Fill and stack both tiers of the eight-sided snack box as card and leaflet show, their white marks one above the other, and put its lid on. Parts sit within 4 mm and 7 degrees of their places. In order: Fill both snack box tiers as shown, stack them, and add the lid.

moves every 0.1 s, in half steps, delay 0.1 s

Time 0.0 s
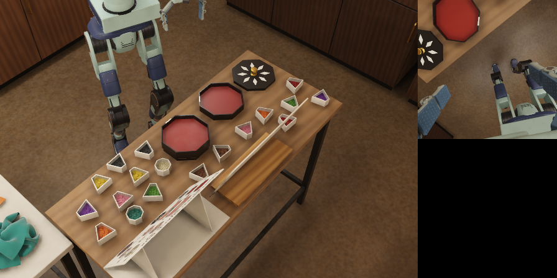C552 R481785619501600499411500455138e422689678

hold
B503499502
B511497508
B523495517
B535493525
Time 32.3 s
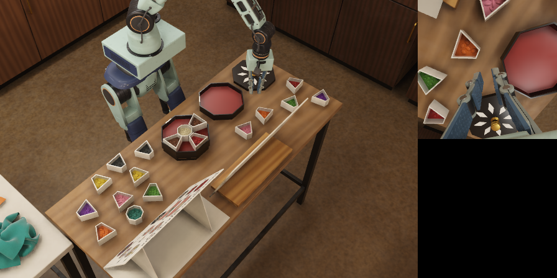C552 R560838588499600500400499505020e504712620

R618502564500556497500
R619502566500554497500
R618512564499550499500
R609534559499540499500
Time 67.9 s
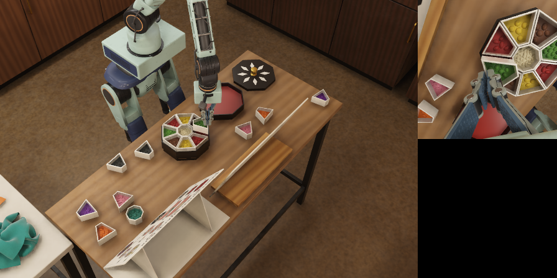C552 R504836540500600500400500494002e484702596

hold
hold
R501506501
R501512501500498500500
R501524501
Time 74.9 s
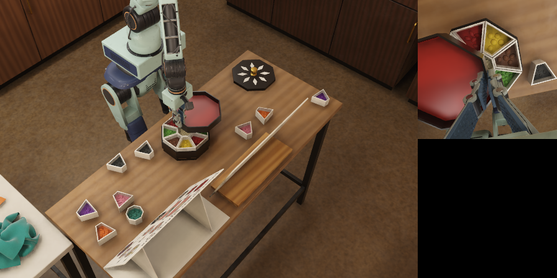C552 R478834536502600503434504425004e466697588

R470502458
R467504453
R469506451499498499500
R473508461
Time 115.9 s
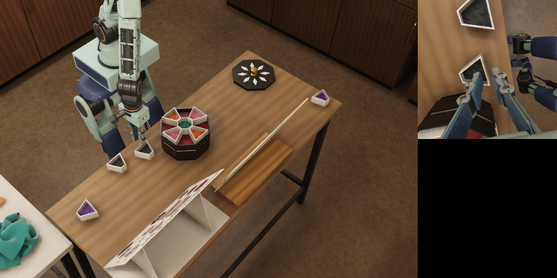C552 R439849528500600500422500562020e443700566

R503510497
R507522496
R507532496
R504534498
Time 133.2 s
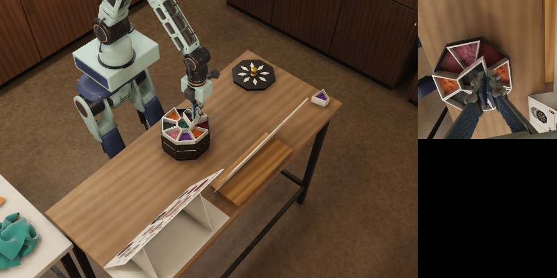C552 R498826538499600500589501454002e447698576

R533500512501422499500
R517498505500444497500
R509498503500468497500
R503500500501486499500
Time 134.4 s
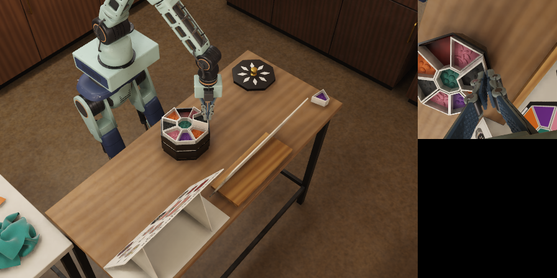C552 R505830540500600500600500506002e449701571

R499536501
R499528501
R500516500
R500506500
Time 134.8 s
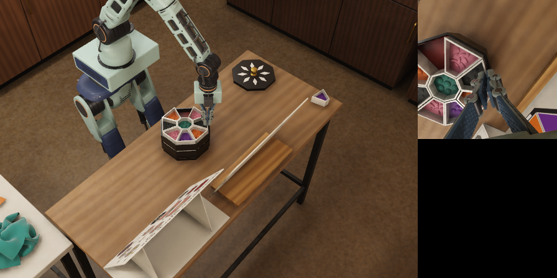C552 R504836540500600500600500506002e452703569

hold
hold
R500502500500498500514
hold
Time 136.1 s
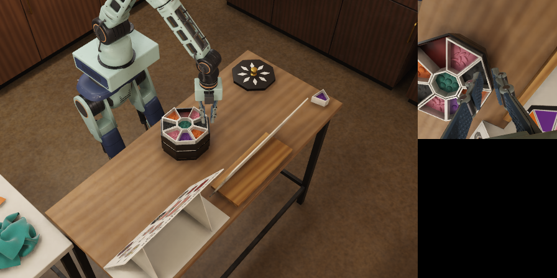C552 R506830541500600500600500505020e450700572

R555484544501518501500
R581498557500526500500
R598500562499536501500
R609500562499544501500e572532529
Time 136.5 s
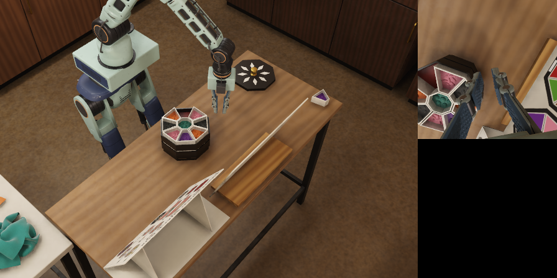C552 R522828552500600500599500485020e459703576

R615502556500548500500e576540530
R617504547500550500500
R619506540499550499500
R624520535499550499500
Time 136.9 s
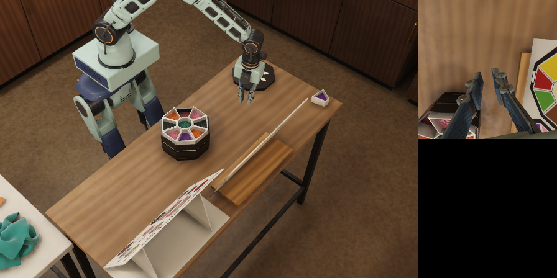C552 R548828563499600500587501450020e476714582

R624542526500548497500
R619566519500542497500
R608580511500532497500
R589576504500524497500
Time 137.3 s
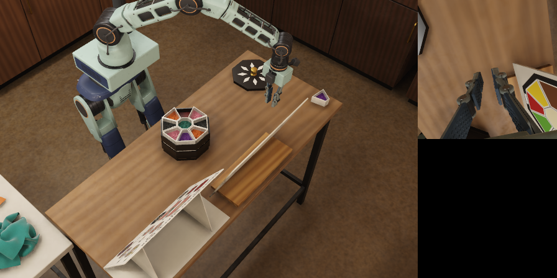C552 R574840568499600501567501426020e495740585

R557556498498514496500
R530534498498506496500
R511512497
hold
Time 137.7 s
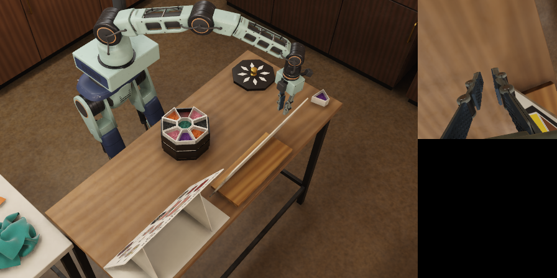C552 R582849568500600500562500421020e500754585

hold
R500500500
R500500500500500500500 B500501500
B501504500
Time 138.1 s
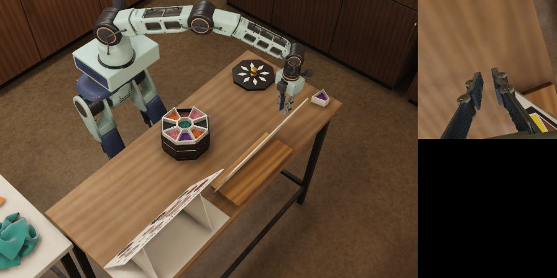C552 R582849568500600500562500421020e500753585

B502510500
B503515500
B503521500
B504525500
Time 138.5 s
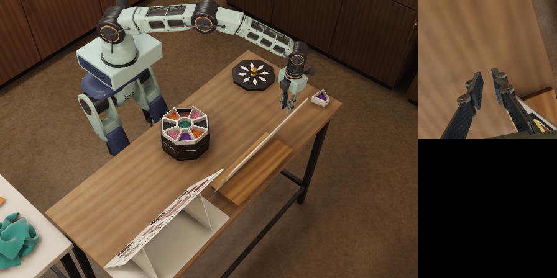C552 R587849571500600500562500421020e505753589

B505529500
B506531501
B506534501
B506536500
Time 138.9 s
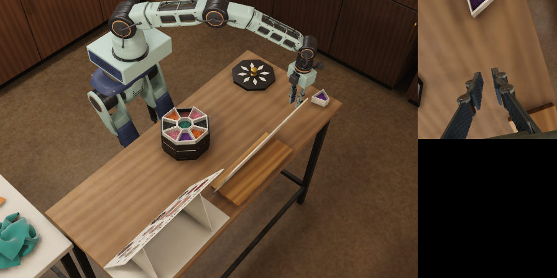C552 R597848580500600500562500422020e516753598

B506536500
B506536500
B506535500
B506532500
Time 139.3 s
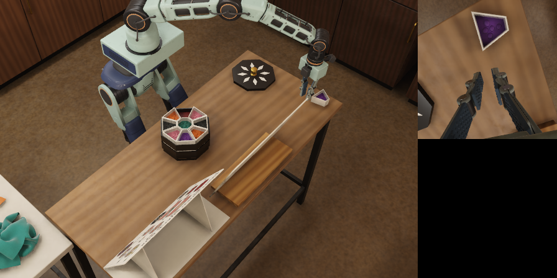C552 R610849590500600500562500422020e528753608

B505529500
B504526500
R500500500 B504522500
B503517501
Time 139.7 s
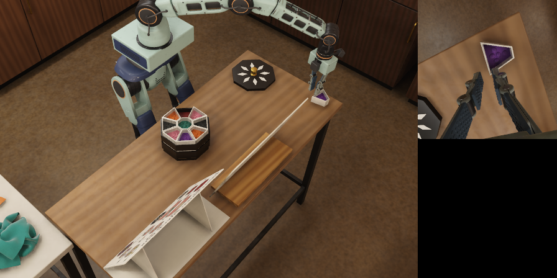C552 R619849598500600500562500422020e537753615

B502512501
B501507500
hold
hold
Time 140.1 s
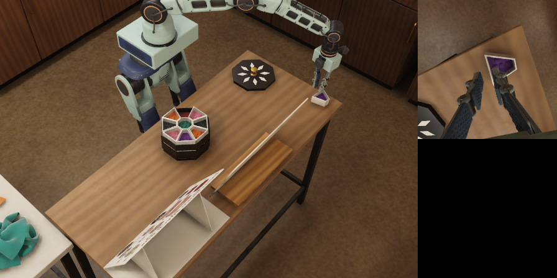C552 R622849600500600500562500422020e540753618

hold
hold
hold
R503510500
R504522498
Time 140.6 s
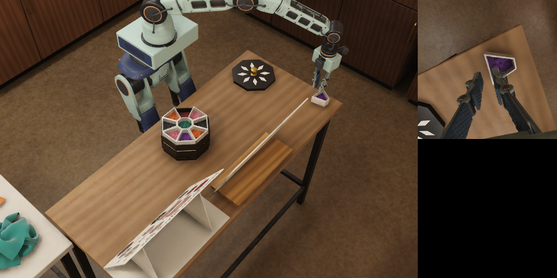C552 R622849600500600500562500422020e540754617

R504532498
R504530498
R501524499
R501514499500500500480
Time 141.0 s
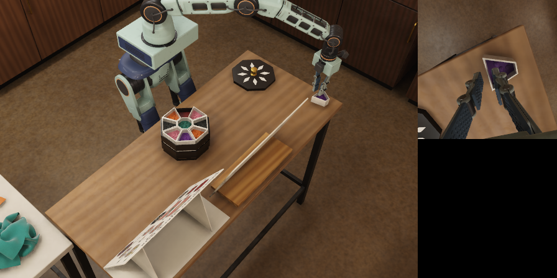C552 R623855600500600500562500422020e541759617

hold
R500502500
hold
hold
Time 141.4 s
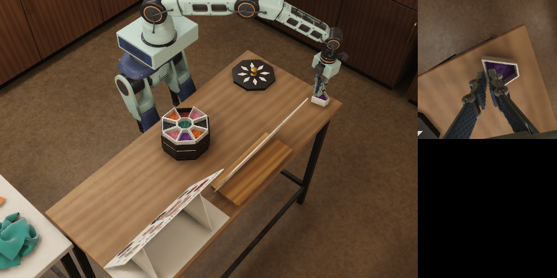C552 R623856599500600500562500422002e541760617

hold
R500498500
R497484500
R489464497
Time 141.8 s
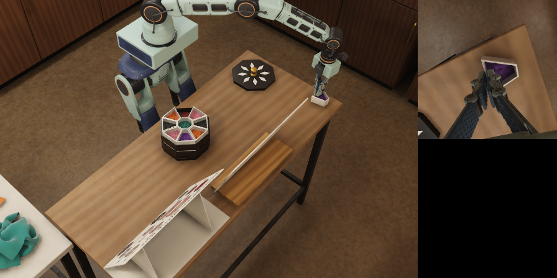C552 R623855600500600500562500422002e541758617

R464432488500502500500
R436404480500506500500
R404390473500508500500
R380396466501508501500
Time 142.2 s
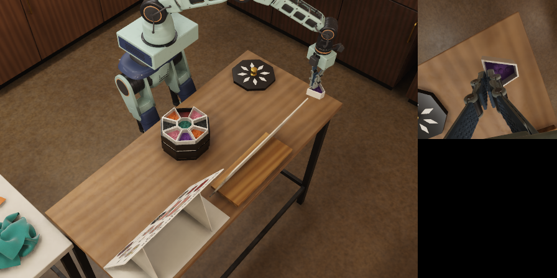C552 R610837596501600500559499419002e531733616

R369424461500512503500
R365452460500514503500
R363478461502516504500
R365492460502520504500
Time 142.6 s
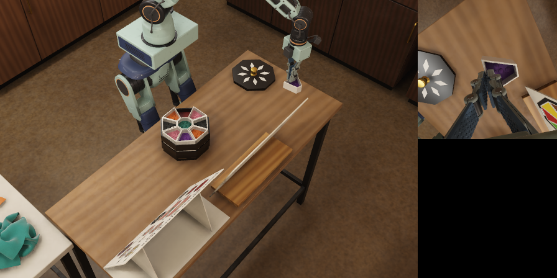C552 R581825588502600500551499414002e510710615

R365500460500522503500
R365500460500524503500
R366498461500526503500
R367500460500526503500
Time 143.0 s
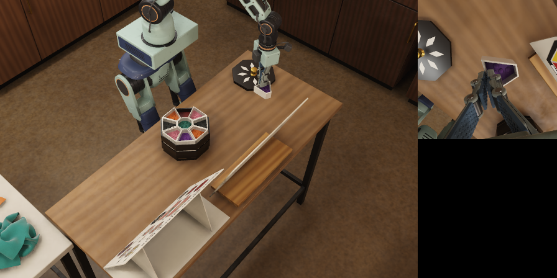C552 R552825579501600500535499406002e494699615

R365500460500526503500
R366500461500526503500
R367498463501522501500
R367498460500518503500
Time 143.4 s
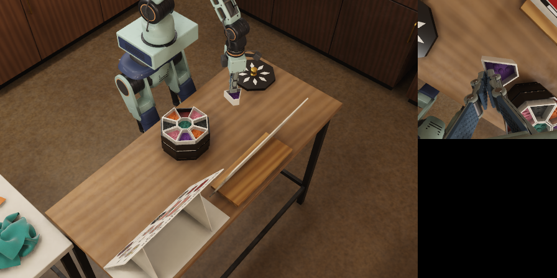C552 R522826571501600500517500402002e479693615

R367500460500516503500
R367500460500512503500
R373500462500508503500
R389500466499506501500
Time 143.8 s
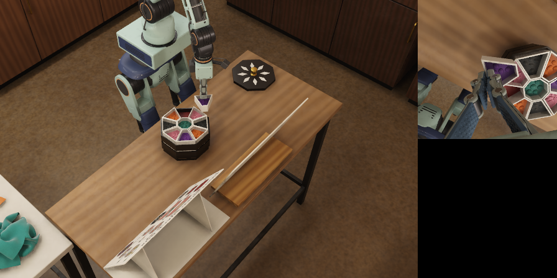C552 R494826563501600500508500400002e469690616

R423500477
R456500486
R484500493500500503500
hold
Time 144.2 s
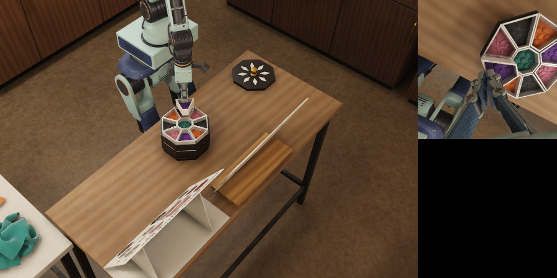C552 R482826560500600500506500400002e466690615

hold
hold
R499504501
R497512503
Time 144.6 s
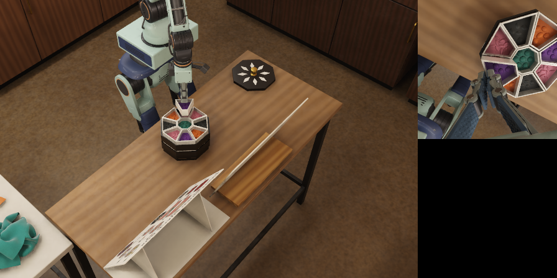C552 R482826560500600500506500400002e466690615

R499524501
R500534500e525510477
R500536500
R500534500
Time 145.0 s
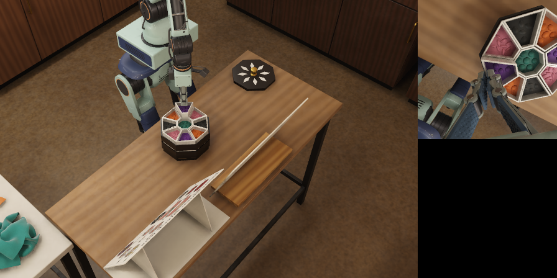C552 R482833560500600500507500400002e470692610

R499526499
R500518500
hold
hold
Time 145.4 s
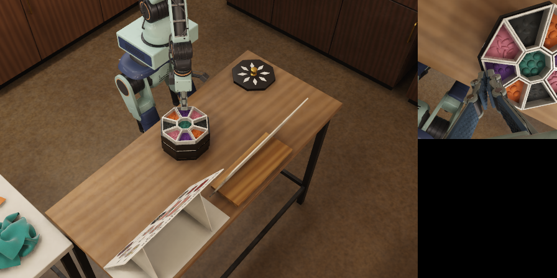C552 R482837560500600500506500400002e472694607

R500502500500500500514
hold
R500500500
hold
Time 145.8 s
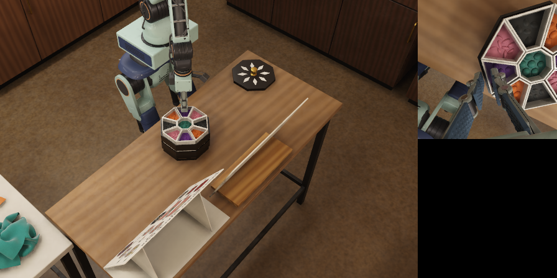C552 R482837560500600500506500400020e472694607

R499496501
R500486500
R501472501
R510460510500502500500
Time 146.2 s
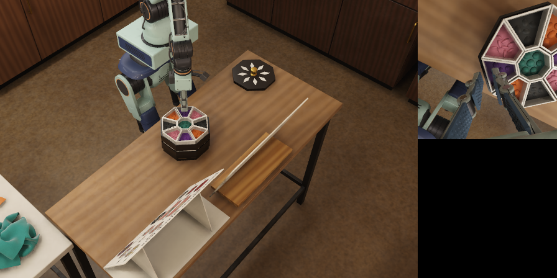C552 R482834560500600500507500400020e471692610

R522460523500504500534
R545476545500510500500
R567492566500514500500
R583498584500520500500
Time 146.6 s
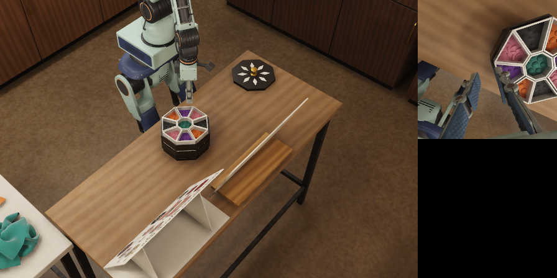C552 R491828569500600499499499400043e468690619

R589500592500524500500
R593500594501530499500
R596500596503536500500
R596500596503538500500
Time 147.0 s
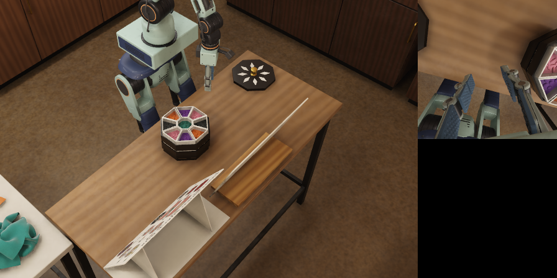C552 R512828589499600499478499403054e471689625

R596500596501540499500
R595500595501540499500
R596506596501540499500
R597522598501536499500
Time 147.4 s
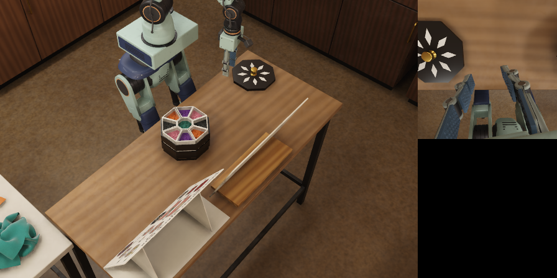C552 R532828610499600499450499413054e480691629

R597542598501532499500
R592566589503524497500
R581582580503516497500
R555570555501510499500
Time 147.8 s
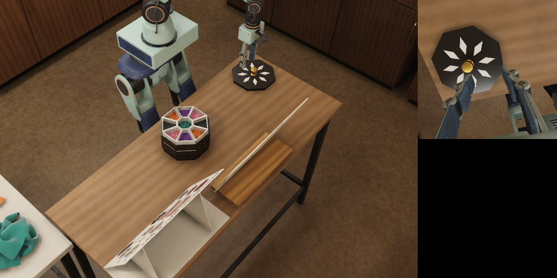C552 R552841630499600500435499424054e502700635

R529544530
R512520511501502496500
hold
hold
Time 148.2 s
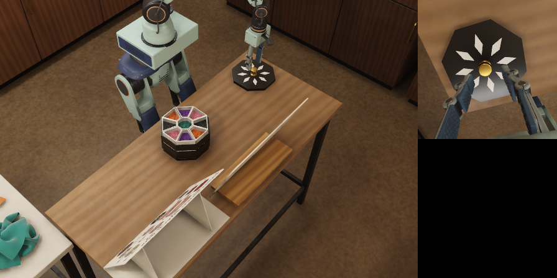C552 R556847634500600500433500425054e508704637

hold
hold
R504514501
R507528501
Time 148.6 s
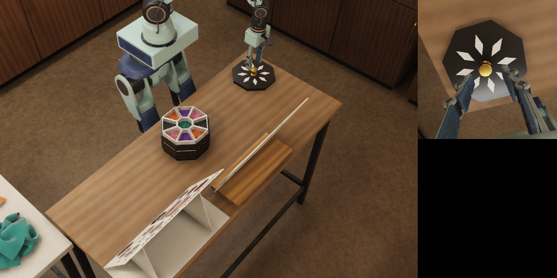C552 R556848634500600500433500425054e508705637

R507540501
R504544501
R501534501
R500520500500500500460
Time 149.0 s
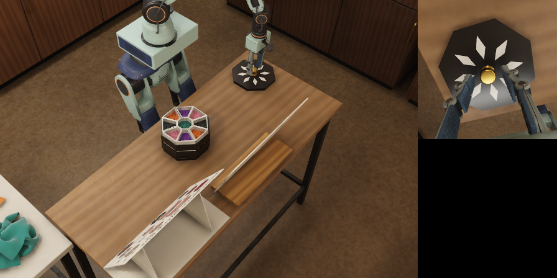C552 R557856634500600500434500425054e515710637

R500506500500500500460
R499502499500500500460
R500500500500500500460
R500500500500500500463
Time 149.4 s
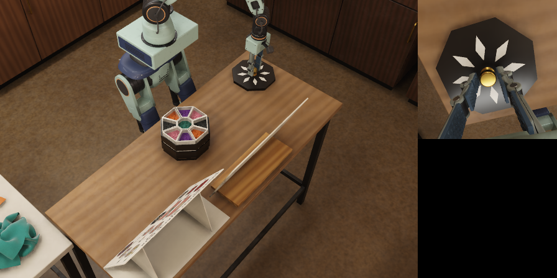C552 R557857634500600500434500425029e515711637

hold
R499498499
R494490492
R487476482
